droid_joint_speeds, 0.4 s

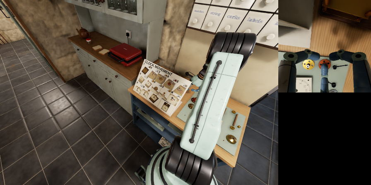R joints 71 42 90 27 46 15, 215 -527 912, 21 2 -98, -25 -97 -7, 25, tips 0 -21 133, 18 10 132, -18 10 132. Torso joints 281. Base. Camera 32 159 1529, 51 -42 -75, -64 -77 0

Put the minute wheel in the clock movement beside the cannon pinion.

[0.08, -0.13, 0.50, -0.48, -0.32, 0.52, 0.82, 0.000, 0.000, 0.000, 0.000, 0.000, 0.000, 0.000, 0.000, 0.000, 0.000, 0.000, 0.000, 0.000]
